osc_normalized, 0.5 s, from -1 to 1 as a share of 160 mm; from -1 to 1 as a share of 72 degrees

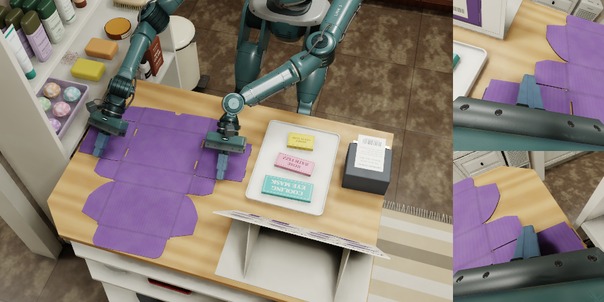R 752 -397 837, 78 -15 -60, -19 -98 0, 0. L 725 -16 837, 80 5 -60, 7 -100 0, 0. Base. Camera 1439 284 2051, -54 -21 -82, -30 95 -4

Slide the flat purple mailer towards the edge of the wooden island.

[-0.003, -0.002, -0.001, 0.000, 0.000, 0.000, 1.00, 0.000, 0.000, 0.000, 0.000, 0.000, 0.000, 1.00, -0.340, 0.222, -0.042]
